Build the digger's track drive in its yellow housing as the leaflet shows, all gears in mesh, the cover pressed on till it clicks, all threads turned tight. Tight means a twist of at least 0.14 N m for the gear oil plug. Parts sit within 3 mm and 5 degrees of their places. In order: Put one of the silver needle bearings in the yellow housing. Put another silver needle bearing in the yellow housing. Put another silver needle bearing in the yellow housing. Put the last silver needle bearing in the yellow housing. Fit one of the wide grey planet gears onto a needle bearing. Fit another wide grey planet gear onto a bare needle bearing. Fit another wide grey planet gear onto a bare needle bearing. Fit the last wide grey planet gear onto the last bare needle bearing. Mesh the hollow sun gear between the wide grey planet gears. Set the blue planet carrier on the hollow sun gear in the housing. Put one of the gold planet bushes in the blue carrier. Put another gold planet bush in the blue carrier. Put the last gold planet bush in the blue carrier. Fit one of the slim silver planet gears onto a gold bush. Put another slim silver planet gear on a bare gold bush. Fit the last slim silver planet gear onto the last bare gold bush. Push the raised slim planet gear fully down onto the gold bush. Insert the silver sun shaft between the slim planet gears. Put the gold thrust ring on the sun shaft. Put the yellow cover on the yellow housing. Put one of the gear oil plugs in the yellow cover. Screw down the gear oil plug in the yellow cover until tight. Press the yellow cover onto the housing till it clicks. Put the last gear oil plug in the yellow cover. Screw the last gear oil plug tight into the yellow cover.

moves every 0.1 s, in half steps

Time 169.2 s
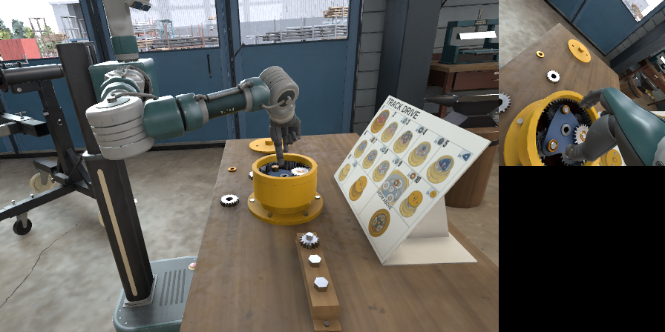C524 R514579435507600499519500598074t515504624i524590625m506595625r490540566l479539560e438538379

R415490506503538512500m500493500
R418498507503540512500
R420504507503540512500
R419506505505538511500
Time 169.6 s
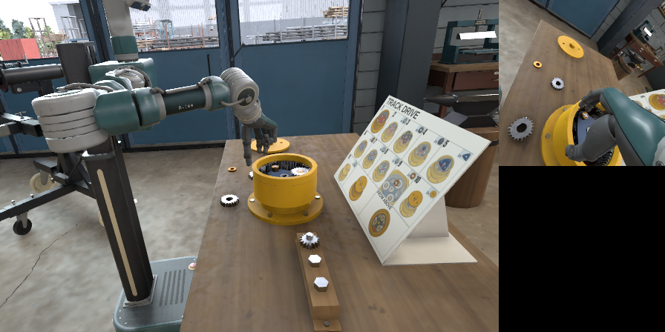C524 R497579436499600501546500589072t515503624i524590625m506590625r490540566l479539560e419532374

R419514505507538510500e408476494
R421526504507538510500e409476501
R428542505506538508500e415472505
R436560504506538508500e430466509
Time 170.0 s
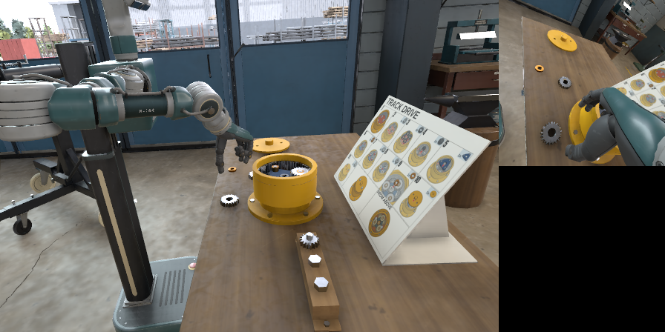C524 R481586436494600506568500573072t515503624i524590625m506590625r490540566l479539560e401526374

R457578501508534508500
R476594500505528507500
R491588500502516504500
R496568502500506500500
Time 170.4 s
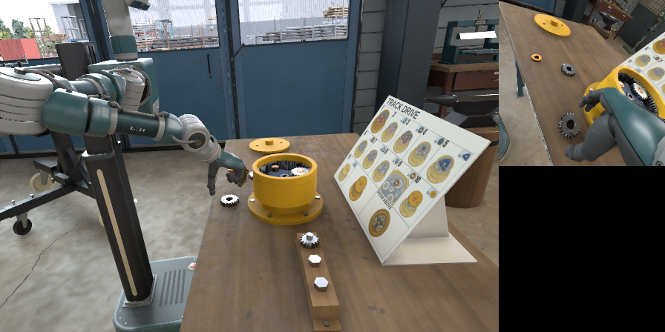C524 R476603437491599511579500561072t515503624i524590625m506590625r490540566l479539560e398522375

R499538503
hold
hold
hold
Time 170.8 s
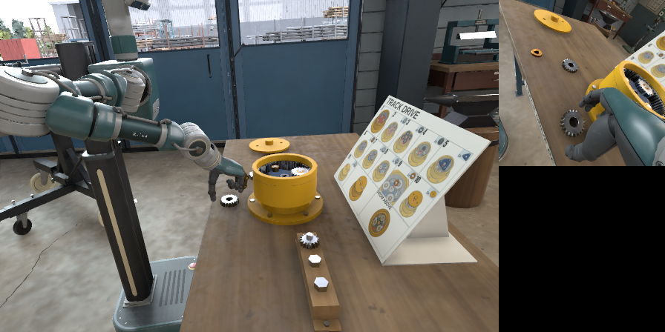C524 R476606437492599511580500561072t515503624i524590625m506590625r490540566l479539560e400523375

R506516508500510500500t500504500i500499500m500498500
R511532515498518501500t500513500i499494500m500494500r500500498l500500498
R508538514498514501500t500505500i500498500m500498500r500500501l500499500
R503532507t500498500r500500501
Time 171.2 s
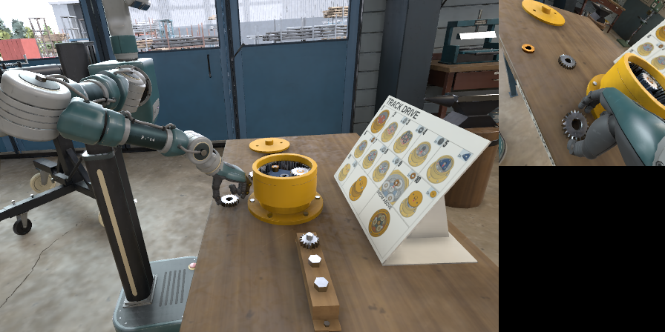C524 R478612439492599512584500554060t515511624i524586625m506586625r490540565l479539559e405525374

R499520503r500500501l500500501
Ri500501500m500502501
Rm500503501
Rt500504500i500497500m500498501
Rt500509500i500492500m500492501
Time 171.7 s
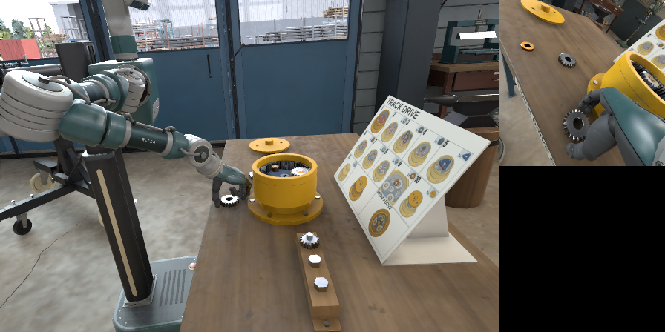C524 R478613439493599512584499553065t515506624i524587625m506586624r490540566l478539560e406525374

Rt500513500i500488500m500488501
Rt500512500i500488500
R496506500499500503500t500503500i500499500m500499500
Rt502523496i499489499m500494499r500500498l501500498
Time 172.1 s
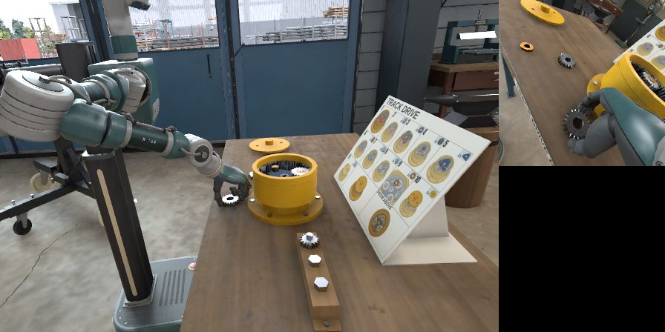C524 R478613439494599512584499554052t515513625i524580626m506580625r490540566l478539560e406525374

Rt504543486i498479495m499484495r500500497
R496506502t506551479i497472493m499477493l501500497
R496500502t506547481i497471493r500500497
R496478502t507549478i496466490m499474492r500500497l501500497
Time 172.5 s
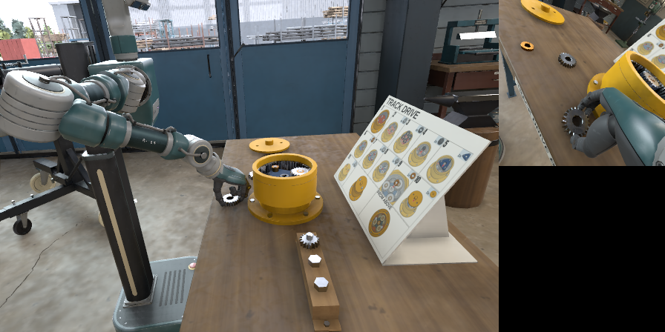C524 R478613439493599512584499553043t514521624i524580625m506577624r490540563l479539557e406525374

R499448503501502502500t508547478i496465490m499475492
R502416505t508546479i496470492m500477493r500500497l500500498e460486504
R510396507500504500500t507542484i498473494m500481495l500500498e458492503
R520388506500504500500t505536487i498477495m501485496r500501497l500500498e472500501
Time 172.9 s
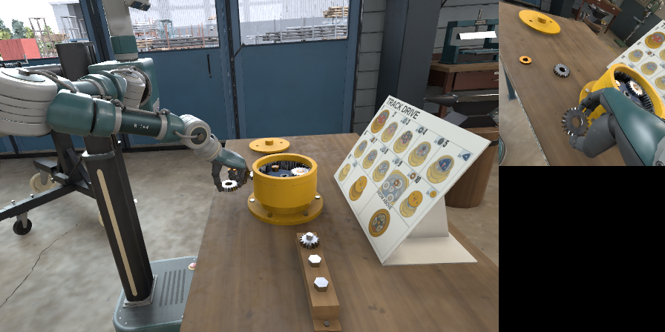C524 R479598439493599512586500552043t516519624i524579625m506575624r490540560l479539554e399523375

R534390507500506500500t503529492i498481497m500489498l500501498e497508499
R552402508t502522495i498484498m500492499r500501498
R568416510500504500500t502518496i498486498m500494499l500501499
R587440510500506500500t501517497i498487498m500494499r499501499l500501499
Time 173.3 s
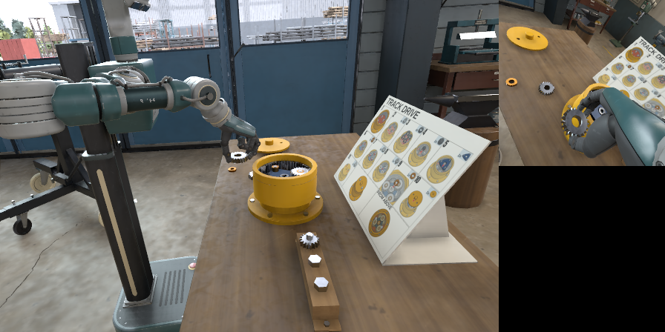C524 R489578440494599512587500549045t515518624i524580626m506576625r490541557l479540552e404526374

R599468511500506500500t502522495i498482497m500492498
R601508512500506500500t503534490i498477495m500487496r499502499
R590538511t506548480i497469492m500480493l500501500
R558554507500504500500t506550478i497468491m500479493
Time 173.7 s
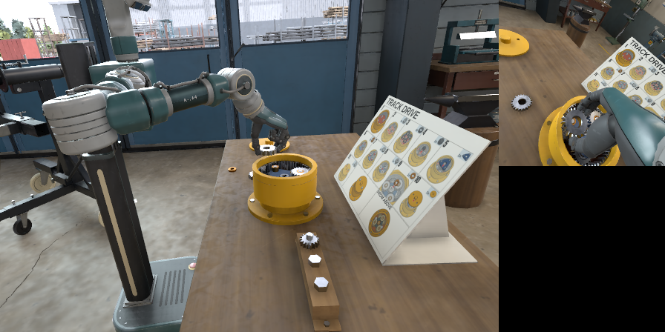C524 R510578442493599513589500545044t515518624i524578626m506575625r490542556l478541551e425534375

R525552502t506551478m500478493
R503534501t506548480i496471492m499479493
Rt506543484i496474493m499482494
Rt506535489i497478495m499486496r500501499l500500499
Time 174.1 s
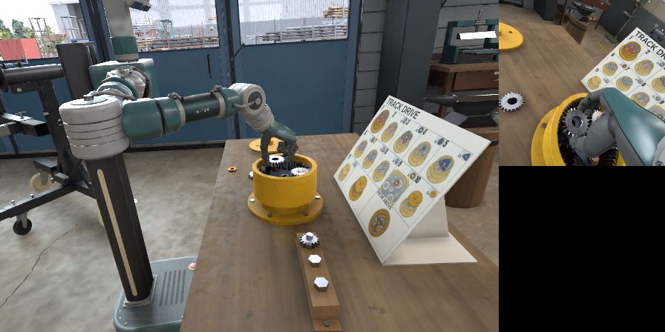C524 R513585442493599513590500544043t514518624i524578626m506575625r489543556l478542551e428536376

Rt504527493i498482497m501490498
Rt503519496i498487498m501494499
R499500507499494498500t502513498i498490499m500497500
R499502512500488500500t502512498m500498499
